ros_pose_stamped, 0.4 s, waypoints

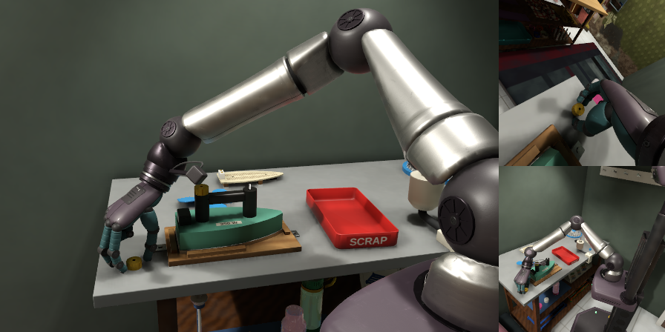R 548 235 14, 0 0 -100, -9 100 0, 35, tips 15 22 124, 24 72 125, 7 71 125, -10 41 61, -22 40 55. Base. Camera -133 435 426, 79 -52 -32, -54 -84 1
pose: {position: {x: 0.5482, y: 0.2351, z: 0.0142}, orientation: {x: -0.043, y: 0.999, z: -0.002, w: 0.001}}
gripper: {position: 0.0345}
thumb: {thumb_x: 0.0150, thumb_y: 0.0220, thumb_z: 0.1239}
index: {index_x: 0.0242, index_y: 0.0719, index_z: 0.1249}
middle: {middle_x: 0.0068, middle_y: 0.0712, middle_z: 0.1247}
ring: {ring_x: -0.0099, ring_y: 0.0411, ring_z: 0.0607}
little: {little_x: -0.0218, little_y: 0.0402, little_z: 0.0546}
base: {forward: 0.0000, left: 0.0000, turn_left: 0.000}

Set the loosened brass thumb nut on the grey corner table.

pose: {position: {x: 0.5489, y: 0.2341, z: 0.0310}, orientation: {x: -0.021, y: 1.000, z: -0.004, w: -0.003}}
gripper: {position: 0.0382}
thumb: {thumb_x: 0.0154, thumb_y: 0.0190, thumb_z: 0.1237}
index: {index_x: 0.0231, index_y: 0.0725, index_z: 0.1257}
middle: {middle_x: 0.0058, middle_y: 0.0725, middle_z: 0.1257}
ring: {ring_x: -0.0099, ring_y: 0.0411, ring_z: 0.0627}
little: {little_x: -0.0218, little_y: 0.0402, little_z: 0.0576}
base: {forward: -0.0001, left: -0.0001, turn_left: 0.000}
